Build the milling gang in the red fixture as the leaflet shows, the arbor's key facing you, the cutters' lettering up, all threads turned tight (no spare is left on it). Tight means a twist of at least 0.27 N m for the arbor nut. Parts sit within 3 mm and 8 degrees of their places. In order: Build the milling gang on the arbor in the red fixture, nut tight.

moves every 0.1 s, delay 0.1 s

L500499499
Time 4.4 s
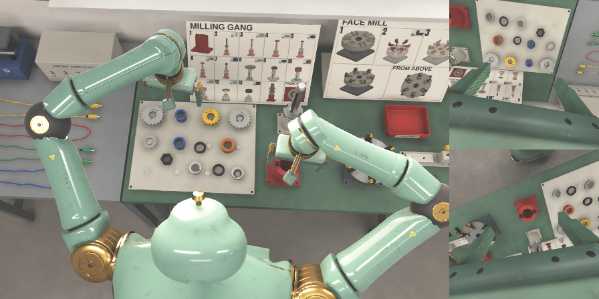C570 R540746334500600499402500519110e601698296 L465733374499600500402499519110e402694342

R500496499 L500496499e500492496
R500488498e500494500 L500488498e501478491
R499480498501500500500e499488499 L500480498501500500500e503469488
R499478498e498484498 L500477498e503468488
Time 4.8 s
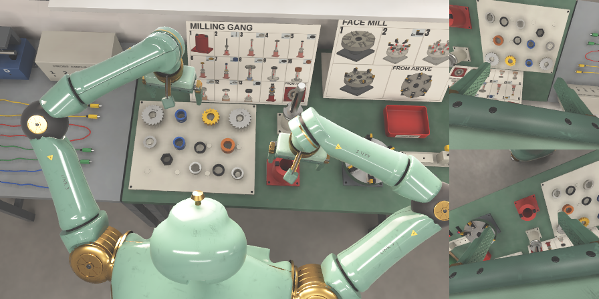C570 R540742334500600499402500519110e601697296 L465729374499600500402499519110e402689340

R500481499e498484498 L499481500e503474492
R500488501e499489499 L500488502e503482495
R500497502499500500500 L500497502499500500500e502492498
hold
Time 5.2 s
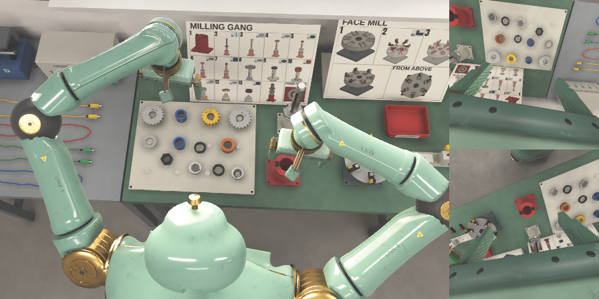C570 R540736333500600500402500520110e600691295 L465723374499600501402499519110e404678336

hold
hold
hold
R500499499 L500499499 B500501501
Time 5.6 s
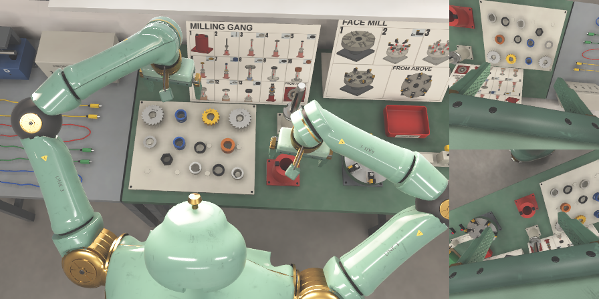C570 R540736334500600499402500520110e600691295 L465723374499600500402499519110e404678336

B499507503
B499515507
B498523511
B497532515
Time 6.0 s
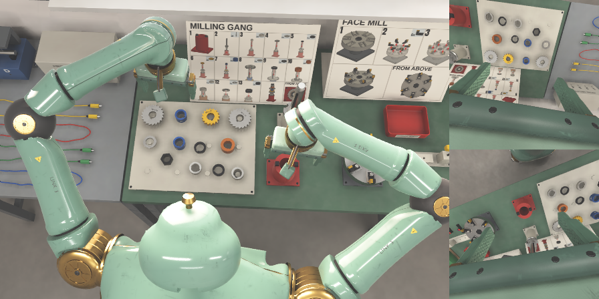C570 R535736335499600499402499518110e597691297 L460723374499600500402499517110e400678336

B496539518
B496545521
B495549524
B495553525
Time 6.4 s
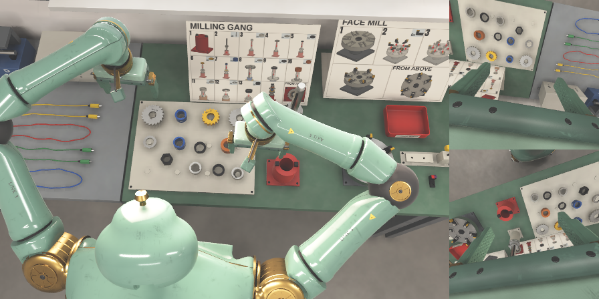C570 R512736339500600499401500512110e578691304 L435723374499600500401499512110e380678333

B494555526
B494555526
B495554525
B495551524
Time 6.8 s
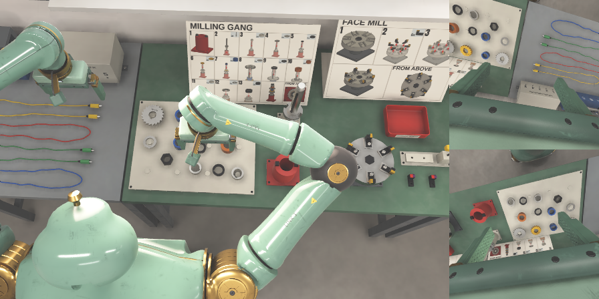C570 R481736343500600499400500505110e550691313 L401723372499600500400499504110e350678326

B495546522
B496541519
B497534516
B498526512
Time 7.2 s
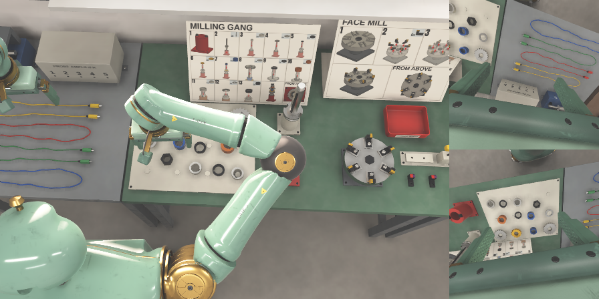C570 R456736344500600499400500499110e526691319 L374723368500600500400500498110e325678319

B499517508
hold
hold
hold
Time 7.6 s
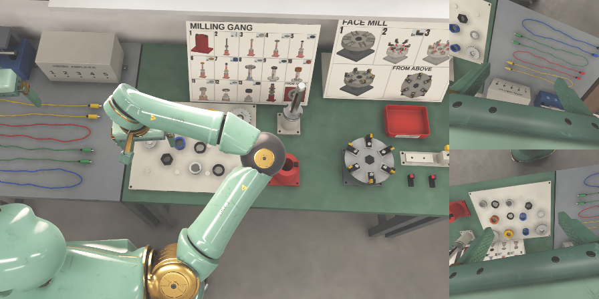C570 R448736345500600499400500497110e516690321 L366723367500600500400500496110e316678316

hold
hold
hold
hold
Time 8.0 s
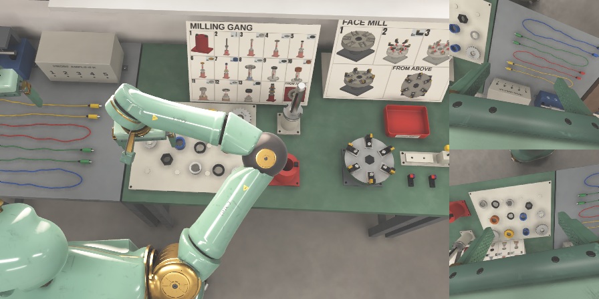C570 R449736345500600499400500497110e516691321 L366723367499600500400499496110e316678316

hold
hold
hold
hold
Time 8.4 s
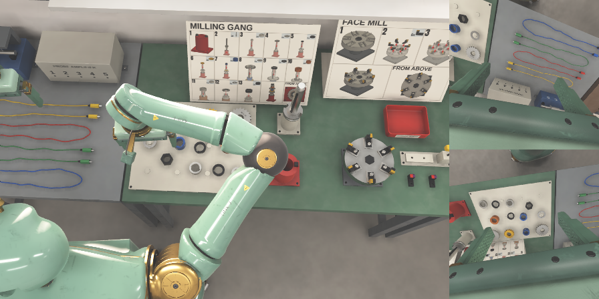C570 R449736345500600499400500497110e516691321 L367723367499600500400499496110e316678316

R499500499500500501500
R497501499500499502500
R494501499500499504500
R491501499499498506500e503502499
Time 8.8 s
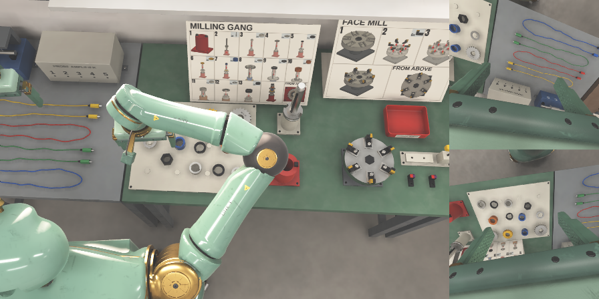C570 R448736345498600499400498496110e517691321 L367723367499600500400499496110e316678316

R488502498499498508500e502502499
R485502497499498510500e504504499
R483501497498497512500e505506499
R480500496498497514500e505507499
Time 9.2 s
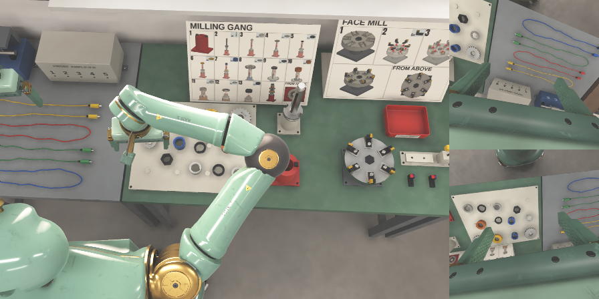C570 R442737344485599497401485493110e518692321 L367723367499600500400499496110e316678316

R476499495498498517500e506509499
R473496495497499519500e507510499
R471492494496500521500e507511499
R469488494495502523500e508511498
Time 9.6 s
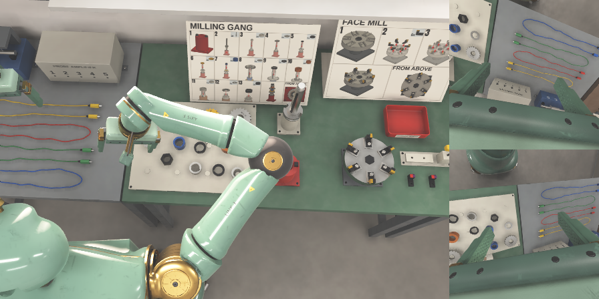C570 R432736342461592493408461492110e520696321 L367723367499600500400499496110e316678316

R468483495495503525500e509511497
R469478497494505527500e508512497
R470472499493507529500e508514497
R473467502491509530500e510516496
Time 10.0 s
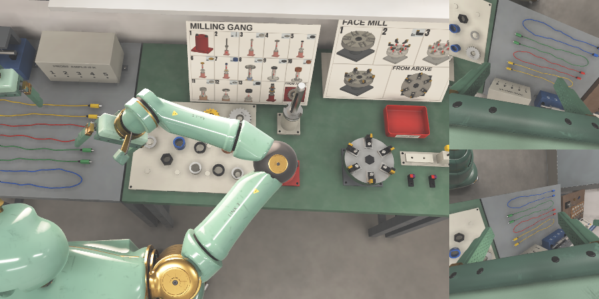C570 R418729341430571490429430501110e522700320 L367723367499600500400499496110e316678316

R477462507490511531500e511516495
R483458513489514532500e511514493
R490455520488516532500e511515493
R498455527486519532500e510514494
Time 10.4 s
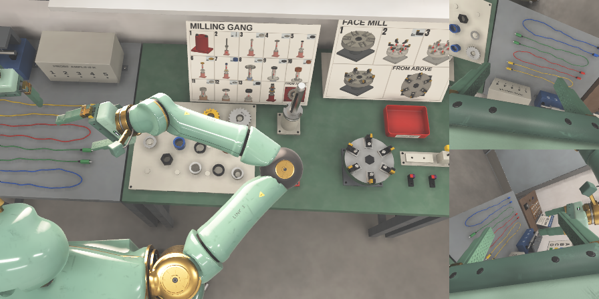C570 R409712345405532499468408522110e526705318 L367723367499600500400499496110e316678316

R506457533485521531500e510516493
R516461540485523531500e511515492
R527467545484525530500
R537477549482527527500
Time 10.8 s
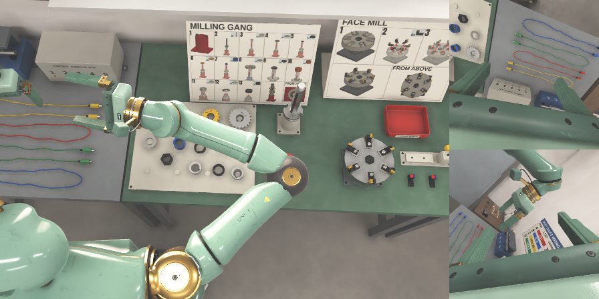C570 R414695361404491527521412543110e530711315 L367723367499600500400499496110e316678316

R545486550482528526500
R552496550482530524500e508513491
R558506547481531521500e507511491
R563517541481532519500e508510490
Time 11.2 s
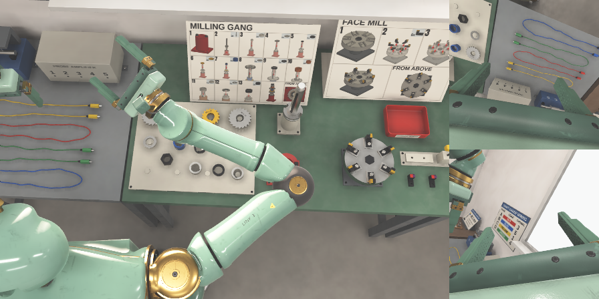C570 R434691382432473568567441544110e534716311 L367723367499600500400499496110e316678316

R564527536477530518500e505509492
R562537531473528519500e504510494
R558546524470526519500e501510497
R555553515470525517500e502510496
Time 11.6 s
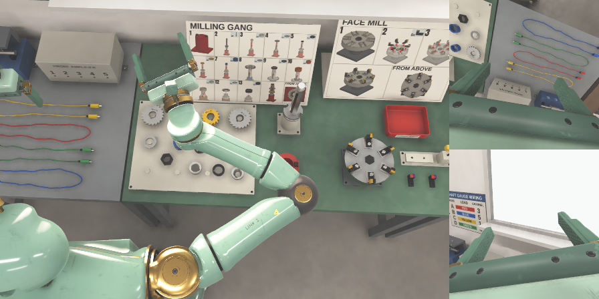C570 R461704396473489596594476524110e537721307 L367723367499600500400499496110e316678316

R551557505470524514500e502508496
R546556495471523511500e503507496
R541554487472521508500e501507497
R536551481473519505500e501507497
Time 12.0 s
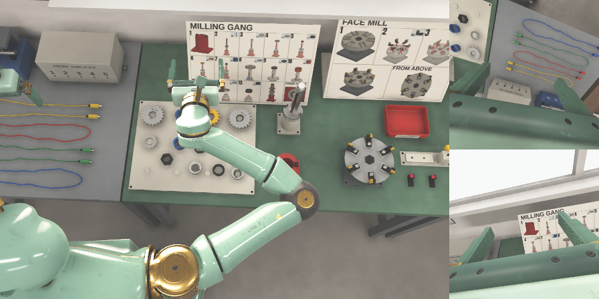C570 R482728397504528596600500495110e538724305 L367723367499600500400499496110e316678316

R531546477474517503500e501506498
R526540474476514502500e501506498
R518535475478511503500e500505499
R510528478481508505500e499505500
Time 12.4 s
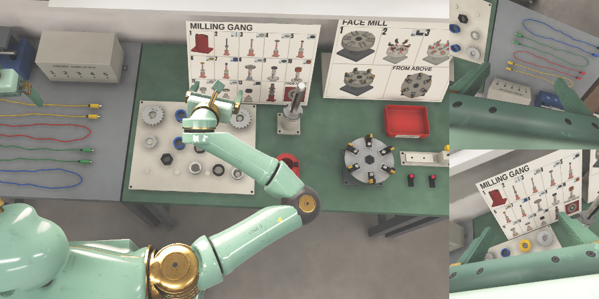C570 R494746386522560577596499473110e539727303 L367723367499600500400499496110e316678316

R504523480483506506500e499504501
R501519481485505506500e498504502
R500516483487504505500e498504502
R500512485488503504500e500503501
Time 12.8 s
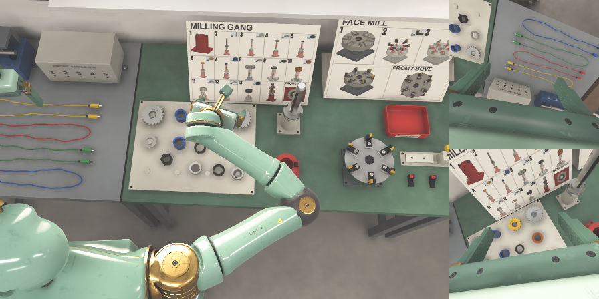C570 R496756378522578559594500465110e539729303 L367723367499600500400499496110e316678316

R499510487490503504500e500503501
R499507489492502503500e499502501
R500505492494501502500e499503500
R500503494e499501500
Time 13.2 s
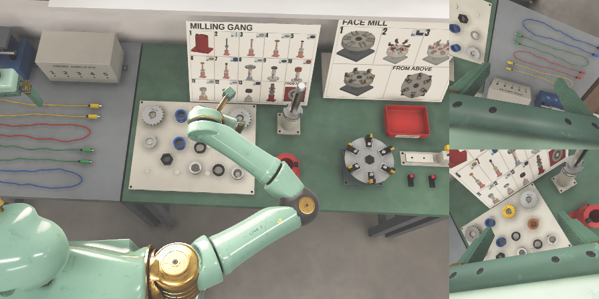C570 R495760373519586547592500462110e539730303 L367723367499600500400499496110e316678316

R500502497498501500500
hold
R499499499500500500500
R500499499
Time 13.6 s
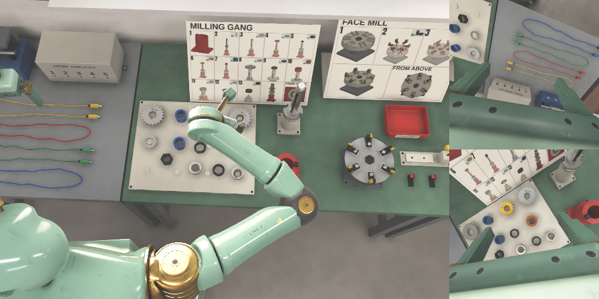C570 R495760372519588544592500461110e539731303 L367723367499600500400499496110e316678316

hold
R504498502500501500460
R513494506501503500500
R524489511502505499500
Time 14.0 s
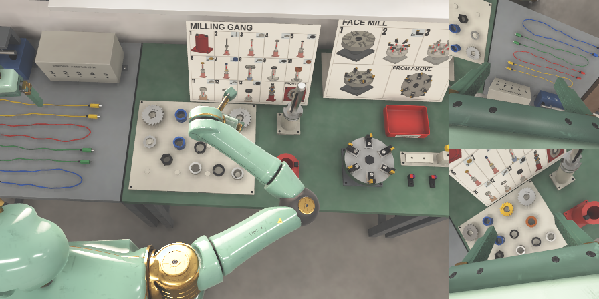C570 R496760373520587545592500460083e539731303 L367723367499600500400499496110e316678316

R535484516503508498500
R542482519504510498500
R545483521504510498500
R546485521504510497500
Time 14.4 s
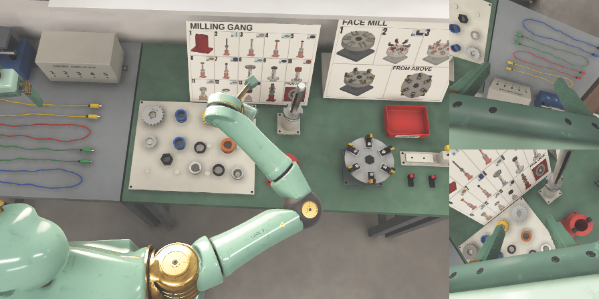C570 R512753380527585545586500450070e540729301 L367723367499600500400499496110e316678316

R547487521504509497500
R547490522504508498500
R547492522504507498500
R547495522503507498500
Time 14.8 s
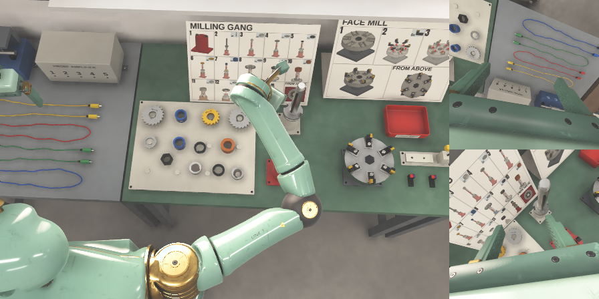C570 R532749389535582545579500439070e540728301 L367723367499600500400499496110e316678316

R546497521503506498500
R541499519503505498500
R533500515502504498500
R521500510502503498500
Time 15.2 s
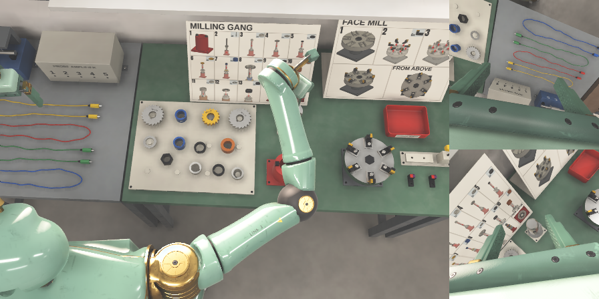C570 R551748397540580544574500432070e538729305 L367723367499600500400499496110e316678316

R509499505
R502499501
hold
hold
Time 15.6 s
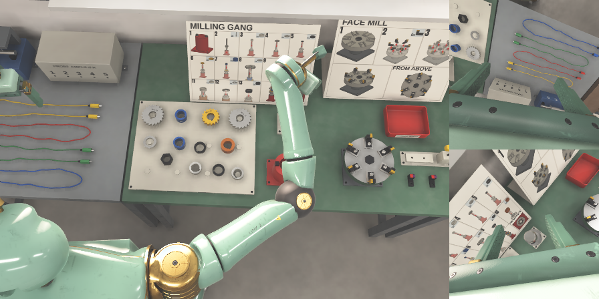C570 R555748399542579545572500431070e536729307 L367723367499600500400499496110e316678316

hold
R497507496500502500500
R495516493500505500500
R496524493500506500500
R498528496500506500500
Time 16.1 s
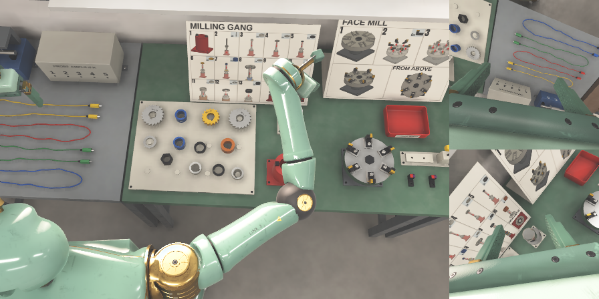C570 R554751398544579543570500429070e537730306 L367723367499600500400499496110e316678316

R499530498500505500500
R500529498500505501500
R500524499500504501500
R500519499500503500500
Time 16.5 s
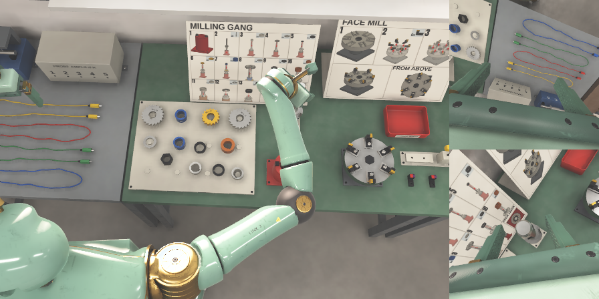C570 R553764397547579540564501423070e537734304 L367723367499600500400499496110e316678316

R500511499
hold
hold
R500499499500500500460
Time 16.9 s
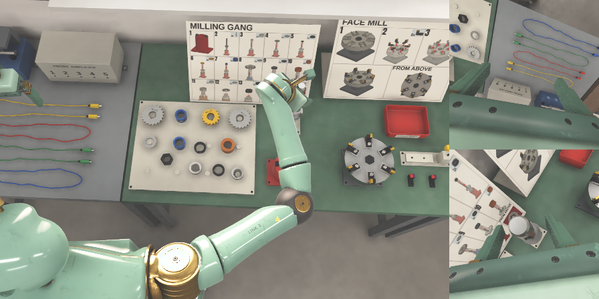C570 R554769396548579538562500421070e537736304 L367723367499600500400499496110e316678316

R500499500500500500460
R499499500500500500460
R499499500500500500468
hold
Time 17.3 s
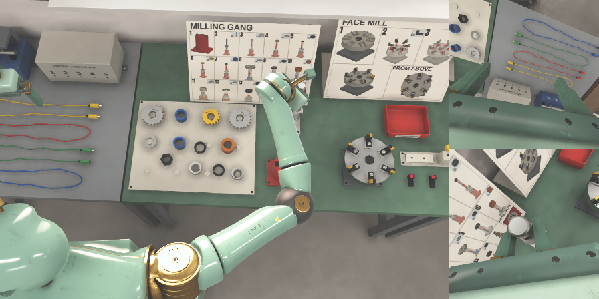C570 R554769396549579538562500421027e537736305 L367723367499600500400499496110e316678316

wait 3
R498496499
R497491498
R497483498
R498473499
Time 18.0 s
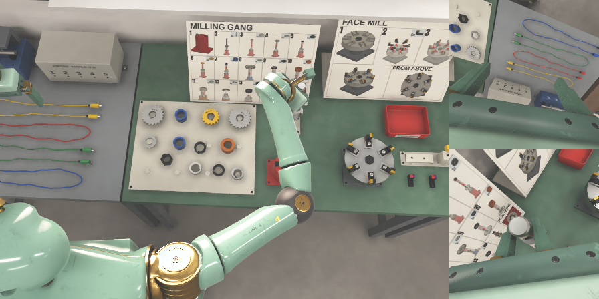C570 R554769396549579537562499422027e537736305 L367723367499600500400499496110e316678316

R499461499
R499451498
R499446498
R499445497
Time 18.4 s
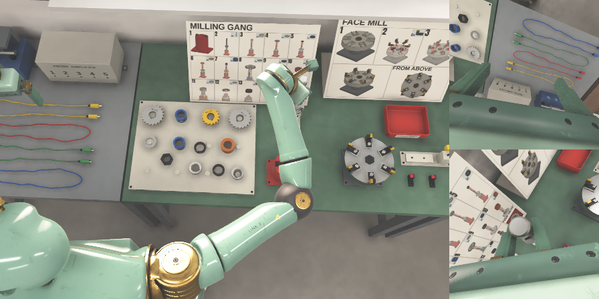C570 R553757397548580537562499421027e536732307 L367723367499600500400499496110e316678316

R498452488502497499500
R496461478502493499500
R495475464502488499500
R492486454502483499500
